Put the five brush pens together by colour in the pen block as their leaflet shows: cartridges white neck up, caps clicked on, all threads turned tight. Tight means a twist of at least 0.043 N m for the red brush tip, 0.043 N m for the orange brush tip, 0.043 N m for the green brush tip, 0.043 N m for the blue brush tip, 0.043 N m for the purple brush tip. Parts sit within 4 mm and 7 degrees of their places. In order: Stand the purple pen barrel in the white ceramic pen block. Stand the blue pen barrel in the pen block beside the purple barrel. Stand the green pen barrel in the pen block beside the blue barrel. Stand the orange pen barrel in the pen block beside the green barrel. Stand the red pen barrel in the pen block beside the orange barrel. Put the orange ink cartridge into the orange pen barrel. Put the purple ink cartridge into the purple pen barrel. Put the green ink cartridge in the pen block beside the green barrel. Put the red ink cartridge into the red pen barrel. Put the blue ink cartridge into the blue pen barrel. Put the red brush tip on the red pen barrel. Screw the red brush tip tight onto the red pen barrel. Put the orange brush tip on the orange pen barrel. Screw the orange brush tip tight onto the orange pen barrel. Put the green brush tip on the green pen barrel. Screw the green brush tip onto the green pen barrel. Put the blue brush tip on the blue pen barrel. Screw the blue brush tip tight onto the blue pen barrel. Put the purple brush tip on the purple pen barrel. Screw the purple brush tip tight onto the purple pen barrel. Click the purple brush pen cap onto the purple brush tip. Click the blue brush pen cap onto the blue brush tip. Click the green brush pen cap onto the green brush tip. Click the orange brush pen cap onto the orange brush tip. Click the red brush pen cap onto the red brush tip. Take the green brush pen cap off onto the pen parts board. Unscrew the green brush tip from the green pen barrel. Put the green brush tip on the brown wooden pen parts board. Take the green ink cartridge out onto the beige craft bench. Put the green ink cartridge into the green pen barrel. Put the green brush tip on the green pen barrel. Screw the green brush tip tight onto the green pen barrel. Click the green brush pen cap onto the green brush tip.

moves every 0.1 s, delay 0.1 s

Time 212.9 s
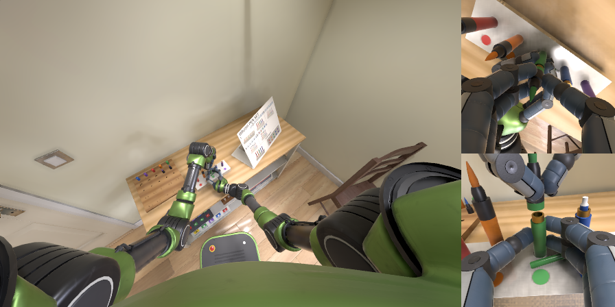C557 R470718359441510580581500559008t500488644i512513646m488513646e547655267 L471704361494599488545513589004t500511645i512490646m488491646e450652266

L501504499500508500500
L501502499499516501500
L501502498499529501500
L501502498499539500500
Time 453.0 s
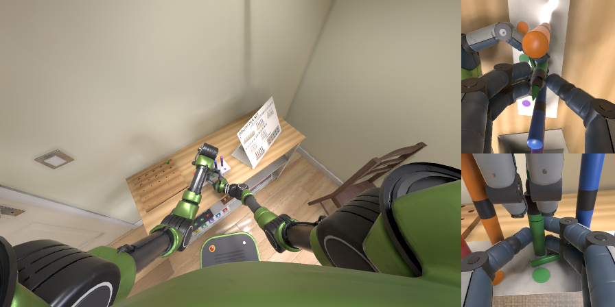C557 R470718359442511580581500559008t500487644i512512646m488512646e547655267 L470707360504599490458511590014t500517646i512484647m488485647e452651266

L501499502501526500500t500497499i500503499m500502499
Rt500522490 L500500500501508500500t500492497i500507498m500506498
L499500499500494500500t500491496i500507497m500506497
L498499498500473499500t500496498i500505498m500503499
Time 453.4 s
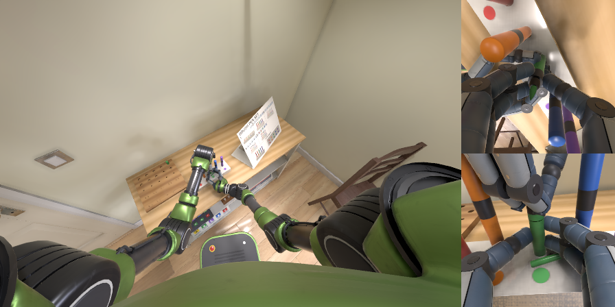C557 R470718359442511580581500559008t500487644i512512646m488512646e547655267 L470707361499599490498510599006t500512645i512488647m488489646e451652264

L498499498501452499500t500496498i500505498m500504499
L498499498501439499500t500494498
L498499498502435499500t500492497i500506498m500505498
L498499498502434500500t500491496i500507497m500506497
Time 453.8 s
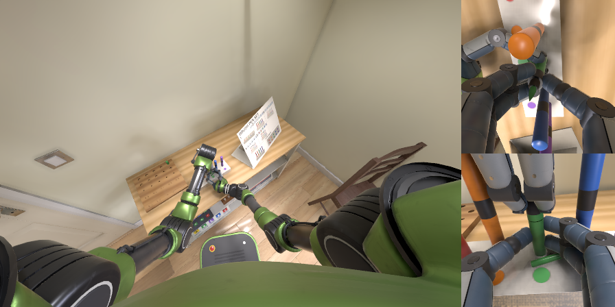C557 R470718359442511580581500559008t500487644i512512646m488512646e548655266 L469707360505599491452510587005t500512644i512489646m488490646e453651266

L499499498501437500500t500493497i500506498m500505498
L499498498501454500500t500498499i500502499m500501499
L500498499500474500500t500501500i500499500m500499500
L501499499500492500500t500503500i500498500m500498500
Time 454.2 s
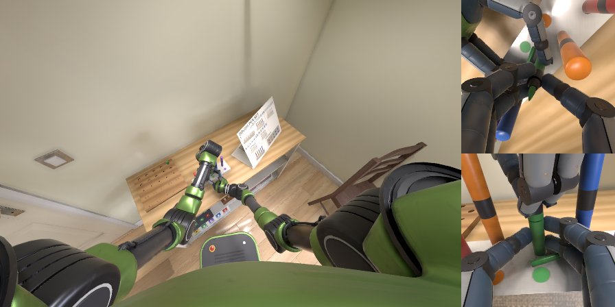C557 R470718359442511580581500559008t500487645i512512646m488512646e547655266 L469707360510599499405510530004t500511644i512489646m488490646e455649272

L502499499500505500500t500504500i500496500m500497500
L502499499499527501500t500504500i500495500m500495500
L501499500499548501500t500506501i500495500m500493501
L501499500499561501500i500496500
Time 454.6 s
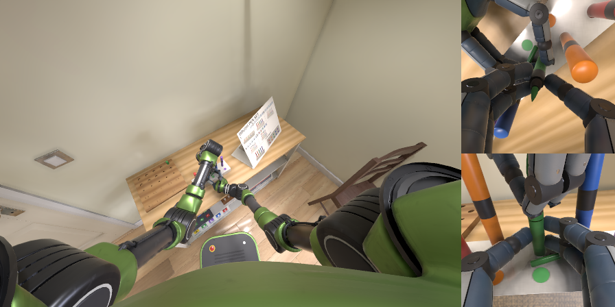C557 R470718359442511580581500559008t500487645i512512646m488512646e547655266 L469707360510600498406510533012t500516645i512485646m488487646e455649272

L500499500499565501500t500497501i500504500m500503501
L501499500500566501500t500496500i500504500m500504500
L501499501500563501500t500495500i500505500m500505500
L500499501501546500500t500495500i500505500m500504500
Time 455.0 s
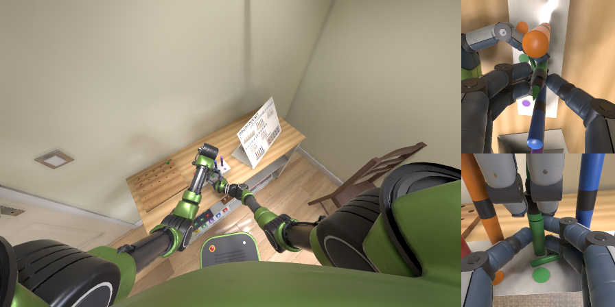C557 R470718359442511580581500559008t500487645i512512646m488512646e547655267 L470707360505599490449511585016t500517646i512484646m488484647e452651266

L500499501501526500500t500497499i500501499m500502499
L500500500501508500500t500492497i500505498m500506498
L500500499500494500500t500492496i500507497m500506497
L499499499500473499500t500495498i500506498m500504499
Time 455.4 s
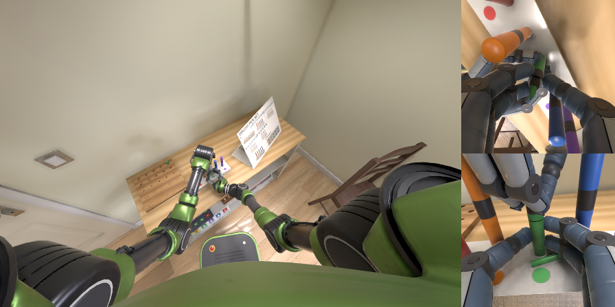C557 R470718359442511580581500559008t500487645i512512646m488512646e548655267 L470707361499599490498510599007t500513645i512487646m488489646e451652264

L498499498500452499500t500495498i500506498m500504499
L498499498501439499500t500494498i500506498
L498499498502435499500t500493497i500507498m500505498
L498499498502434500500t500492496i500507497m500506497
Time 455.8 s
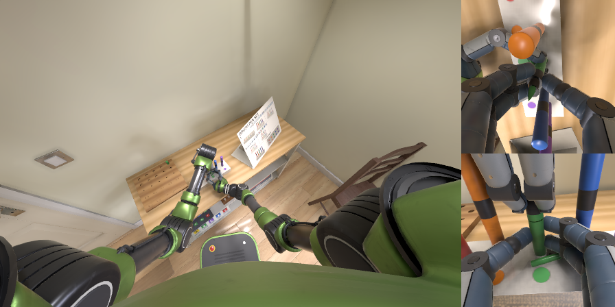C557 R470718359442511580581500559008t500487645i512512646m488512646e548655266 L469707360505599491452511587005t500512645i512488646m488490646e453651267

L498499498501437500500t500493497i500506498m500505498
L499498498501454500500t500498499i500502499m500501499
Rt500523489i500481491m500479489 L500498499501474500500t500501500i500499500m500499500
L501499499500492500500t500503500i500497500m500497500
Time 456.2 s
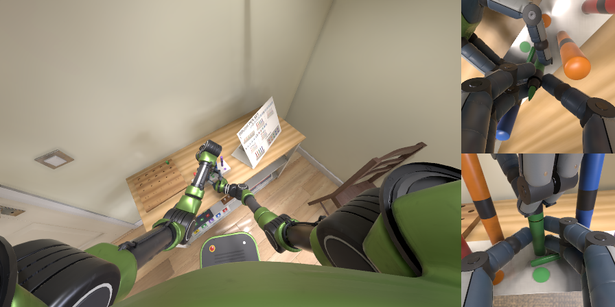C557 R470718359442511580581500559008t500487645i512512646m488512646e547655266 L469707360510599499405510530005t500512644i512489646m488491646e455649272

L502499499499506500500t500503500i500496500m500496500
L502499499499527501500t500504500i500495500m500496500
L502499500499548501500t500505501m500494501
L501499500499561501500t500504501
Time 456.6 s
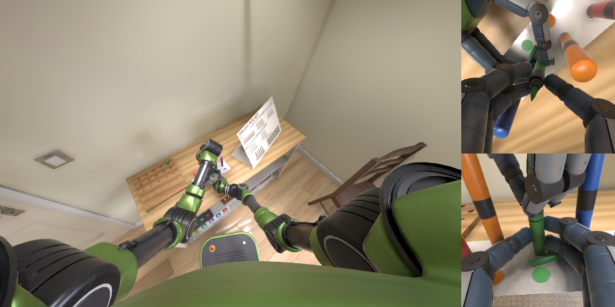C557 R470718359442511580581500559008t500487645i512512646m488512646e547655266 L469707360510599498406510534013t500516644i512485646m488487646e455649272

L500499500499565501500t500498501i500503501m500503501
L500499500500566501500t500496500
L501499500500563500500t500495500i500504500m500505500
L501500501501546500500t500495500i500505500m500504500
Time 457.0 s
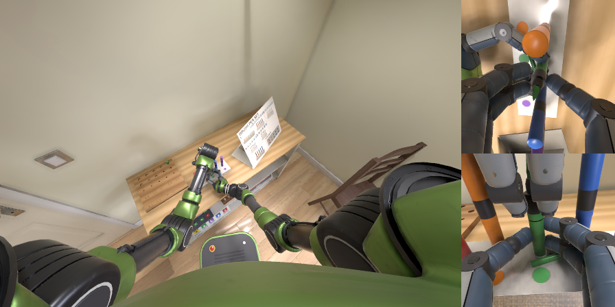C557 R470718359442511580581500559008t500487645i512512646m488512646e547655267 L470707360503599490458511590014t500517646i512485647m488486647e453651266

L500499502501526500500t500499499i500502499m500502499
Lt500495498i500505498m500505498
L500499500500503500500t500492496i500507497m500507497
L500499499t500496499i500504499m500504499
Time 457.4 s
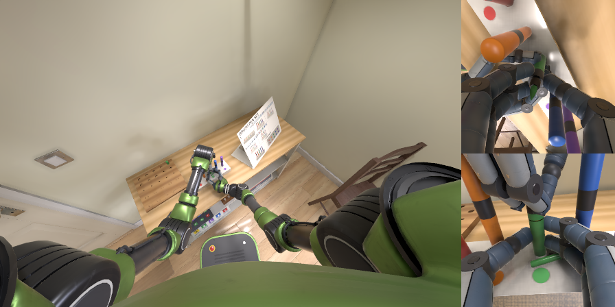C557 R470718359442511580581500559008t500487645i512512646m488512646e547655267 L470707361499599490499510599007t500513645i512488646m488490646e451652265

Lt500496499i500504499m500503499
Lt500495498i500505498m500504498
Lt500493497i500507497m500505498
L500499499500497500500
L500499499500491500500
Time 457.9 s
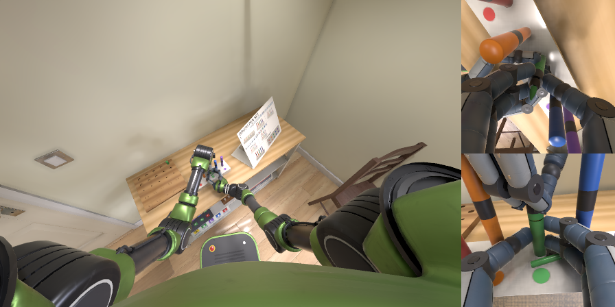C557 R470718359442511580581500559008t500487645i512512646m488512646e547655267 L470707361499599490499510599004t500512644i512489646m488491646e451652265

L499499498501472499500m500505498
L498499498501453499500
L498499498501439499500
L498499498501435500500t500493497i500507498m500506498
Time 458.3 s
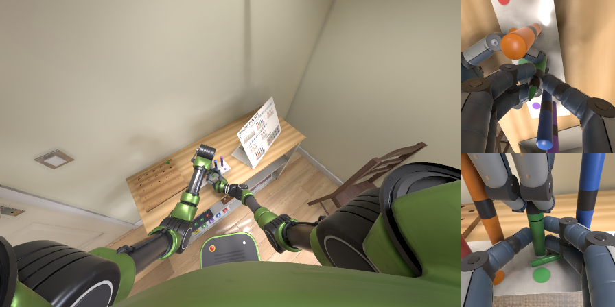C557 R470718359442511580581500559008t500487645i512512646m488512646e548655266 L469707360504599490461510591004t500512644i512489646m488491646e452652265

L498499498501434500500t500491496i500508497m500507497
L498499498502437500500t500493497i500506498m500506498
L499498498501454500500t500498499i500502499m500502499
L500498498501474500500t500501500i500499500m500499500
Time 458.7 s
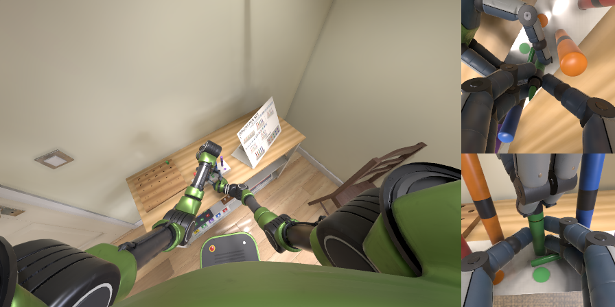C557 R470718359442511580581500559008t500487645i512512646m488512646e547655266 L469707360510599498407510536004t500511644i512489646m488492646e455650271

L501498499500492500500t500502500i500498500m500497500
L501499499500506500500t500503500i500497500m500496500
L502499499499527501500t500504500i500496500m500496500
L502499500499548501500t500506501i500495500m500493501
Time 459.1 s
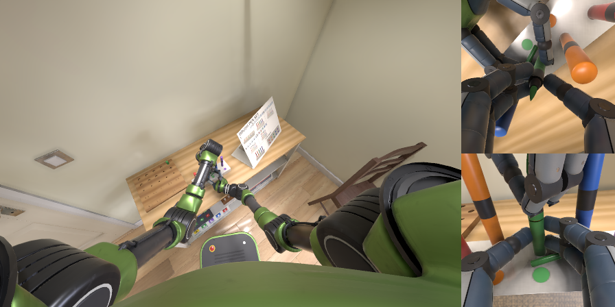C557 R470718359442511580581500559008t500487645i512512646m488512646e548655266 L469707360510599499405510528010t500515644i512486646m488488646e455649273

L501499500499561501500
L500499500499565501500t500498501i500504500m500503500
L500500500499566501500i500504500m500505500
L501499501500563501500t500495500i500505500
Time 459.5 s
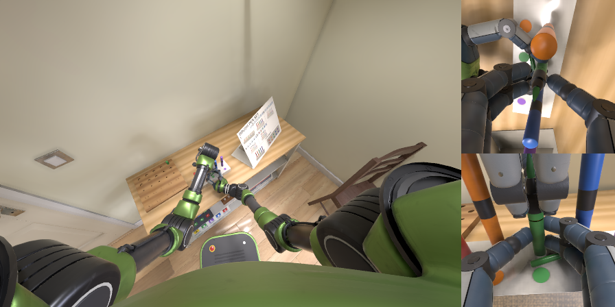C557 R470718359442511580581500559008t500487645i512512646m488512646e547655267 L470707360505599490449511585015t500518645i512485646m488485647e453651267

L501499501501546500500t500495500i500504500m500503500
L501499501501526500500t500498500i500501500m500501500
L500500500501508500500t500495497i500503498m500503498
L499500499500494500500t500493496i500506497m500505497
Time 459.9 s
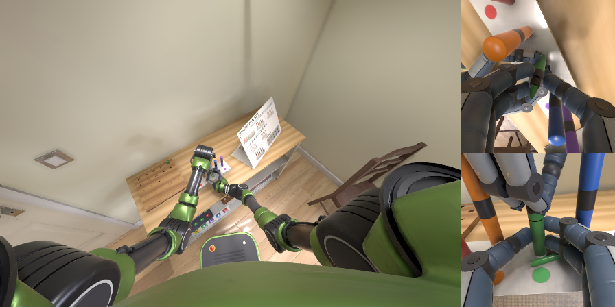C557 R470718359442511580581500559008t500487645i512512646m488512646e548655267 L470707361499599490498510599008t500514646i512487647m488489646e451652264

L498500499500472499500t500497498i500504498m500502499
L498499498501452499500t500496499i500505499m500502500
L498498498501439499500i500506498m500503499
L498498498502435499500t500494498i500507498m500505499
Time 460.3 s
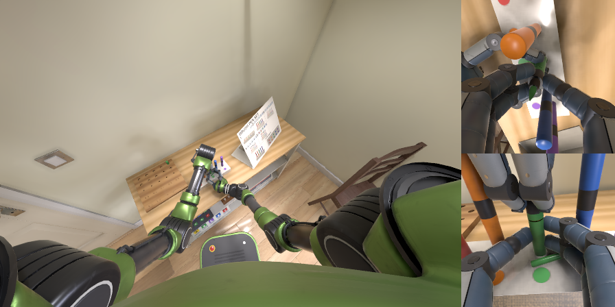C557 R470718359442511580581500559008t500487645i512512646m488512646e548655267 L469707360503599490470511595006t500513644i512488646m488490645e452652265

L498499498502434500500t500492497m500505498
L498499498501437500500t500493498i500505498m500504499
L499499498501454500500t500498499i500502499m500501499
L500499499500474500500t500502500i500499500m500499500
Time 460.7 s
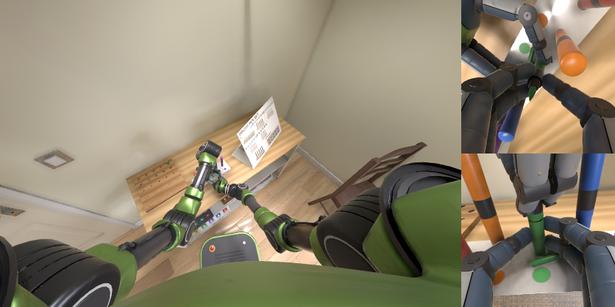C557 R470718359442511580581500559008t500487645i512512646m488512646e547655266 L469707360510599498407510535005t500512644i512489646m488491646e455650271

L501499498500492500500t500503500i500498500m500497500
L502498499499506500500t500504500i500496500m500496500
L502499499499528501500t500504500i500495500m500495500
L501499500499548501500
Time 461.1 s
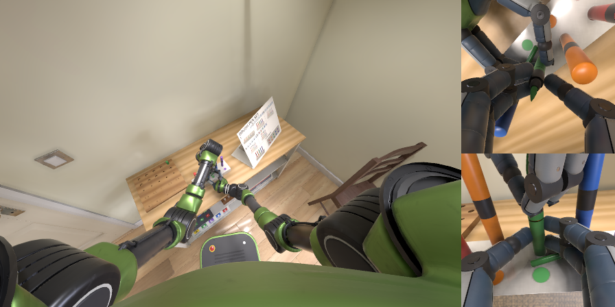C557 R470718359442511580581500559008t500487645i512512646m488512646e548655266 L469707360510599499405510528012t500516645i512486646m488488646e455649273

L501500500499561501500i500497500m500496500
L501499500499565501500t500498501i500504500m500502501
L501499500500566501500t500497501i500504500
Rt500523488 L501499501500563500500t500497501
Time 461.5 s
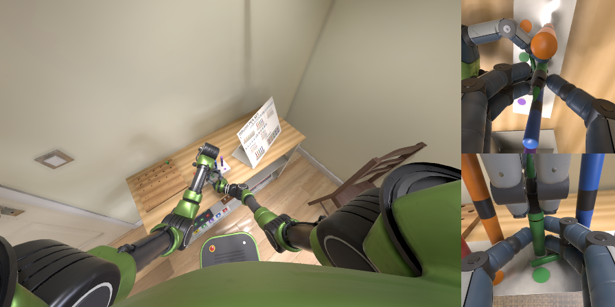C557 R470718359442511580581500559008t500487645i512512646m488512646e547655267 L470707360504599490449511585015t500517645i512485646m488486646e453651268

L500499501501546500500t500495500i500504500m500504500
L500499502501525500500t500497499i500501500m500502500
L500499500501507500500t500493497i500505498m500505498
L500500499500494500500t500492496i500507497m500506497
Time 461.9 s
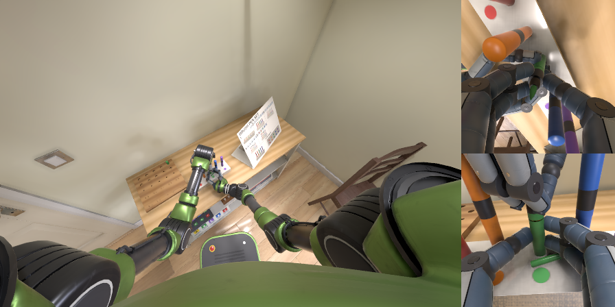C557 R470718359442511580581500559008t500487644i512512646m488512646e548655267 L470707361499599490498510599008t500513645i512487647m488489647e451652265

L499500498500473499500t500494498i500506498m500505498
L498499498501453499500t500494497i500506498m500505498
L497499498501439499500t500494498
L498499498502435499500t500493497i500506498
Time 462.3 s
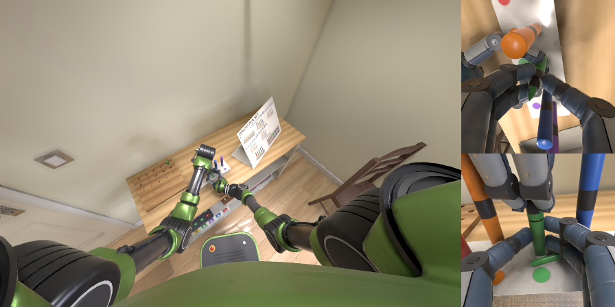C557 R470718359442511580581500559008t500487644i512512646m488512646e548655267 L469707360504599490461510591005t500512644i512489646m488491645e452652265

L498499498502434500500t500492497i500507498m500506498
L499499498501437500500t500493497i500506498m500505498
L499498498501454500500t500498499i500502499m500501499
L499498499500474500500t500501500i500499500m500499500
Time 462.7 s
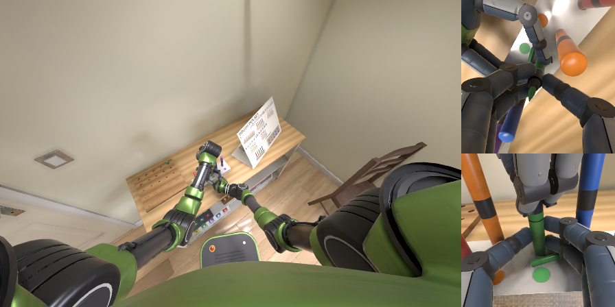C557 R470718359442511580581500559008t500487644i512512646m488512646e547655266 L469707360510599497410510543004t500511644i512489646m488491645e455650271

L500499499500492500500t500502500i500498500m500498500
L501499499500505500500t500503500i500496500m500497500
L502499499499527501500t500504500i500495500m500496500
L502499500499548501500m500496500
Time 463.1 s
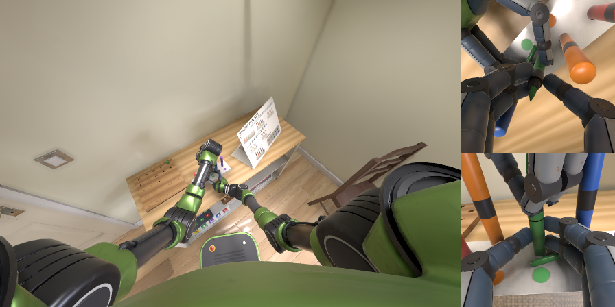C557 R470718359442511580581500559008t500487644i512512646m488512646e547655266 L469707360510599499404510525009t500514644i512487646m488489646e455649273

L502499500499562501500i500498500
L501499500499566501500t500498501i500503501m500502501
L501499500500566501500
L501499501500562501500t500497501i500504500m500503501
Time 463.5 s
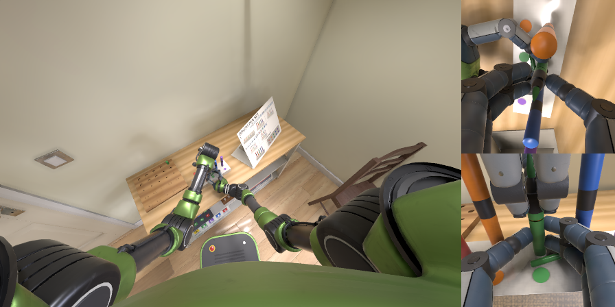C557 R470718359442511580581500559008t500487644i512512646m488512646e547655267 L470707360505599490449511585014t500516645i512484647m488486646e453651267

L500499501501545500500t500499500i500501500m500500499
L500499501501526500500t500497499i500503499m500502499
L500500500501511500500t500491496i500508497m500507497
L500500499t500487495i500511496m500510497
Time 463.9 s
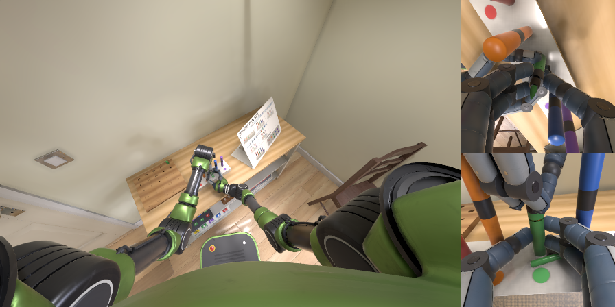C557 R470718359442511580581500559008t500487644i512512646m488512646e548655267 L470706361499599490497510599010t500514645i512487647m488488646e451652264

Lt500491496i500508497m500507498
Lt500494498i500507498m500503499
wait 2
L500499499500497500500i500507497
L500499499500491500500
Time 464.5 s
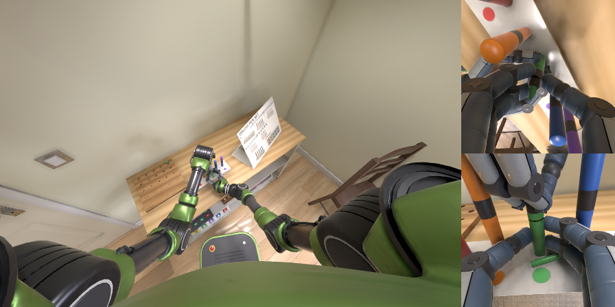C557 R470718359442511580581500559008t500487644i512512646m488512646e548655266 L470707361498600490500510600004t500511644i512489647m488492645e451652264

L499499499500472499500
L498499498500452499500
L498499498501439499500
L498499498501435500500t500493497i500507497m500504499
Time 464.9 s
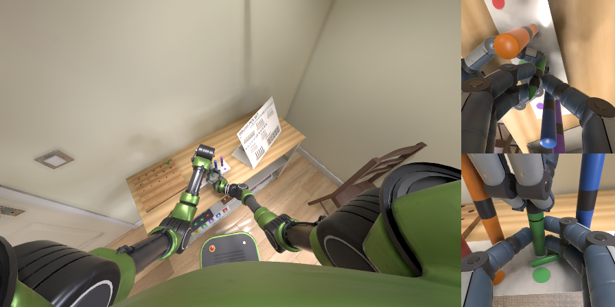C557 R470718359442511580581500559008t500487644i512512646m488512646e548655267 L470707360503599490470511595004t500511644i512489646m488492645e452652265

L498499498502434500500t500491497i500508497m500505499
L498499498502437500500t500493497i500507497
L499499498501454500500t500498499i500502499m500501499
L500499498500474500500t500501500i500499500m500499499
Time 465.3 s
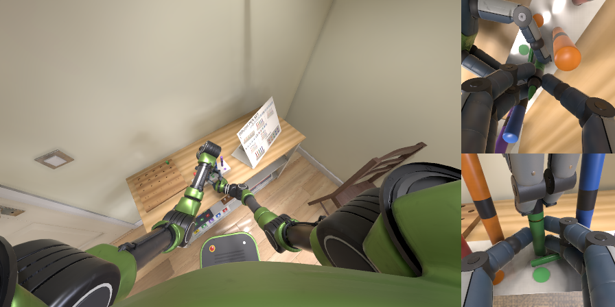C557 R470718359442511580581500559008t500487644i512512646m488512646e547655266 L469707360510600497410510543003t500511644i512489646m488492646e455650271

L501499498500492500500t500503500i500498500m500497500
L501499499500506500500t500504500i500497500m500496500
L502499499499528500500t500504500i500496500m500495500
L502499500499548501500t500505500i500495500m500492500
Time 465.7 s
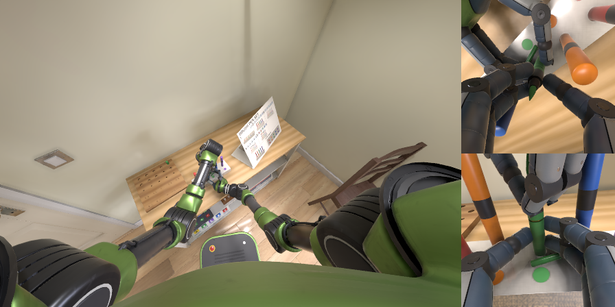C557 R470718359442511580581500559008t500487644i512512646m488512646e548655266 L469707360510600499404510525009t500514645i512487646m488489646e455649273

L501499500499561501500t500504501m500494501
L501499501499565501500t500497501i500504500m500502501
L501499500500566501500t500497501i500504500m500503501
L501499501500563501500t500495500i500505500m500504500
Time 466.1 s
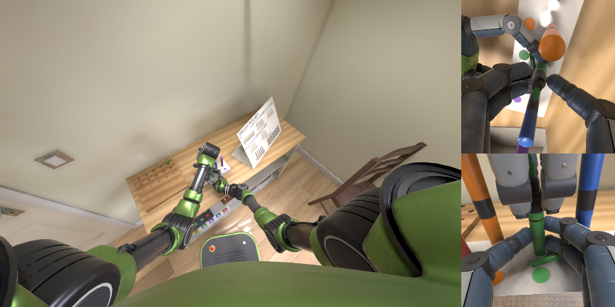C557 R470718359442511580581500559008t500487644i512512646m488512646e547655267 L470707360506599491440511580018t500518645i512483646m488483646e453651267

L500499501501546500500t500495500i500505500m500505500
L500499502501526500500t500497498i500501499m500502499
L500499500501508500500t500494497i500504498m500504498
L500500499500494500500t500493496i500505497m500504497
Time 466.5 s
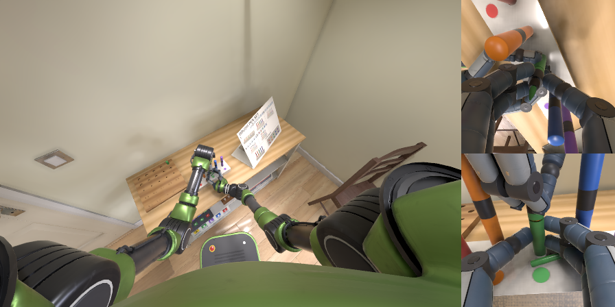C557 R470718359442511580581500559008t500487644i512512646m488512646e548655267 L470706361499599490497510599008t500513646i512488647m488488646e451652265

L499499498500472499500i500506498m500504499
L498499498501452499500t500494498i500506498m500504499
L498499498501439499500
L498499498502435499500t500493498i500506498m500505498
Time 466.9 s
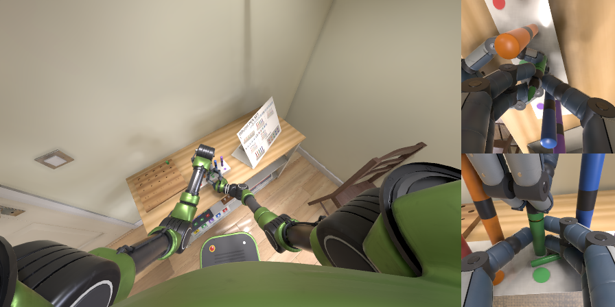C557 R470718359442511580581500559008t500487644i512512646m488512646e548655266 L469707360503599490470511595005t500511644i512489646m488489645e452652265

L498499498502434499500t500492497i500507498m500505498
L498499498501437500500t500493497i500505498m500504498
L499498498501454500500t500498499i500502499m500501499
L500498499500474501500t500501500i500499500m500499500
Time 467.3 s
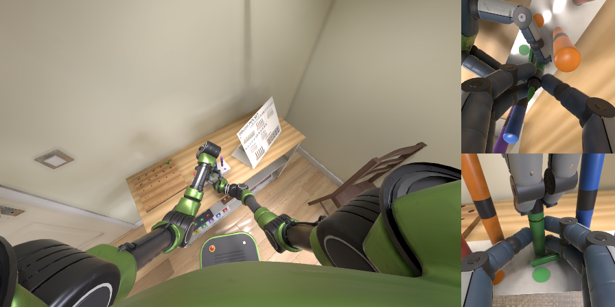C557 R470718359442511580581500559008t500487644i512512646m488512646e547655266 L469707360510599497410510543004t500511644i512489646m488490645e454650271

L501499499500492500500t500503500i500498500m500498500
L501499499500506500500t500504500i500497500m500497500
L502499499499527500500t500504500i500496500m500496500
L502499500499548501500
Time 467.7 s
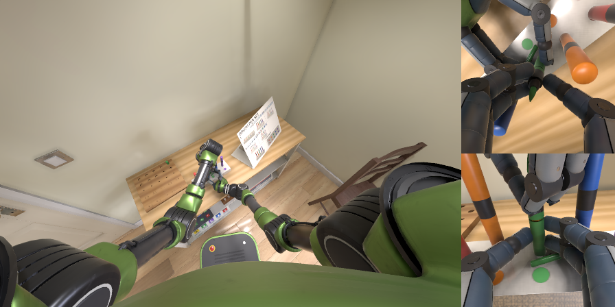C557 R470718359442511580581500559008t500487644i512512646m488512646e547655266 L469707360510599499404510525010t500514644i512487646m488487645e455649273

L501499500499561501500t500502500i500497500m500497500
L500499500499565501500t500498501i500503501m500502501
L501499500500566501500
L501499501500563501500t500497501
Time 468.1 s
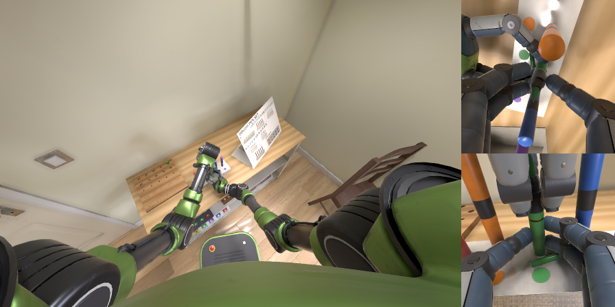C557 R470718359442511580581500559008t500487644i512512646m488512646e547655266 L470707360507599492432510573016t500517644i512484646m488484645e453651267

L500500501501546501500t500501500i500504500m500504500
L500499501501526500500t500498499i500502499m500501499
L500499500501508500500t500492497i500507497m500505498
L500499499500494499500t500487495i500510496m500508497
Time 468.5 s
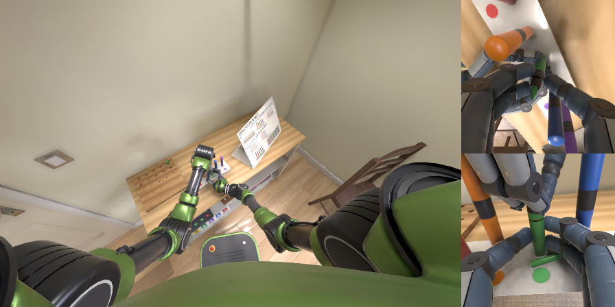C557 R470718359442511580581500559008t500487644i512512646m488512646e548655267 L470706360499599490494510599010t500515645i512488647m488488646e451652264

L499500499500472499500t500490496i500508497m500506498
L498499498500452499500t500494498m500504499
L498499498501439499500
L498499498502435500500t500493498i500508497m500504499
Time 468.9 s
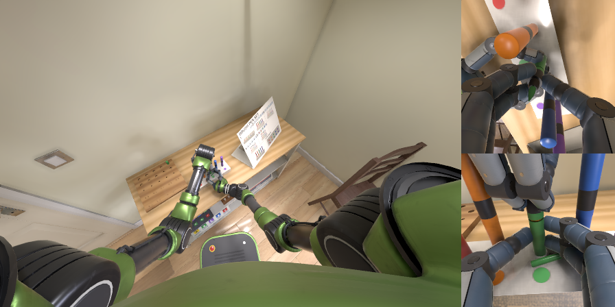C557 R470718359442511580581500559008t500487644i512512646m488512646e548655267 L470707360503599490470511595004t500511644i512489646m488491645e452652266

L498499498502434500500t500492497m500505498
L498499498501437500500t500493497i500507497m500504498
L499498498501454500500t500498499i500502499m500501499
L499498499500474500500t500501500i500499500m500499500
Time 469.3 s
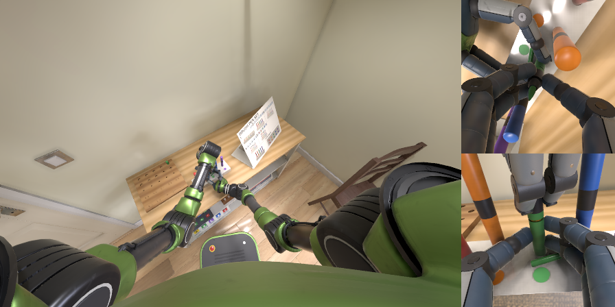C557 R470718359442511580581500559008t500487644i512512646m488512646e547655266 L469707360510599497410510543004t500511644i512489646m488491645e455650271

L501499498500492500500t500503500i500498500m500498500
L501499499500506500500t500504500i500497500m500497500
L502499499499528501500t500504500i500496500m500496500
L502499500499548501500t500505501i500494500m500493501
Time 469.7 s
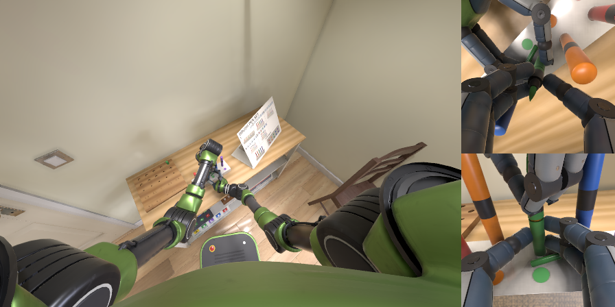C557 R470718359442511580581500559008t500487644i512512646m488512646e548655266 L469706360510599499404510525009t500514644i512487646m488489645e455649273

Rt500524487m500480490 L501499500499561501500
L501499500499565501500t500501501i500501500m500498501
L501499500500566501500t500496499i500505499m500503500
L501499501500563501500t500497500i500503500m500502500
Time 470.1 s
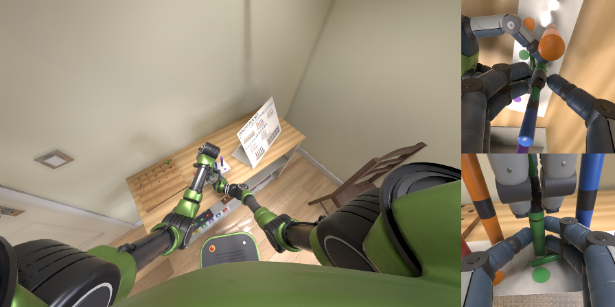C557 R470718359442511580581500559008t500488644i512512646m488512646e547655266 L470706360506599491440511580019t500519645i512482646m488483646e453651267

L500500501501546500500t500496500i500504500m500504500
L500499502501525500500t500496501i500504501m500504501
L500500500501507500500t500496500m500504500
L500500499500494500500t500495500i500505500m500505500
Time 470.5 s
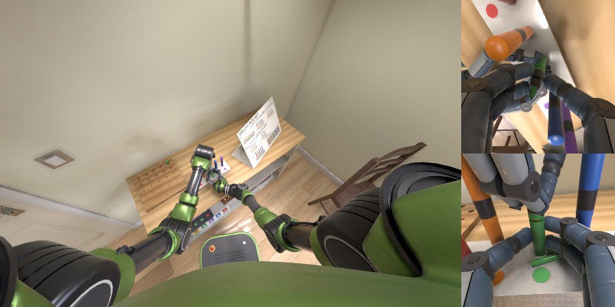C557 R470718359442511580581500559008t500488644i512512646m488512646e548655267 L470706361499599490497510599010t500514645i512487647m488487647e451652264

L499500498500473499500t500500499i500500499m500506500
L498499498500453499500t500501500
L498499498501439499500t500496499i500504499m500502499
L498498498502435499500t500489496i500508498m500504497
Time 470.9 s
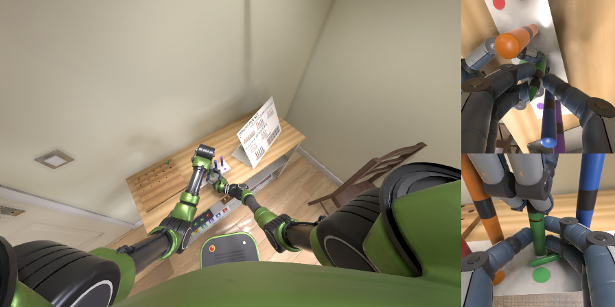C557 R470718359442511580581500559008t500488644i512512646m488512646e548655267 L470707360503599490470511595007t500514646i512488646m488491648e452652266

L498497498502434500500t500485494i500511497m500507496
L498497498502437500500t500486494i500510496m500509496
L499496499501454500500i500510496m500510496
L499497499500473500500
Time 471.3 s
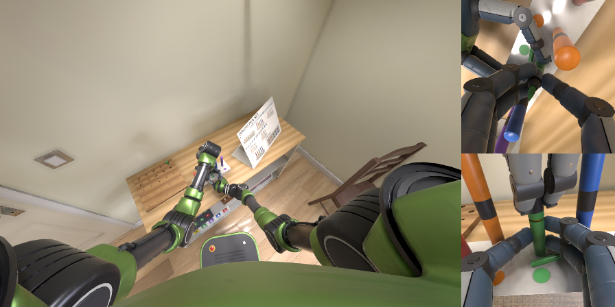C557 R470718359441511580581500559008t500488644i512512646m488512646e547655266 L469706360510599497411510543003t500511645i512490647m488490647e455650271

hold
Lt500488495
hold
hold
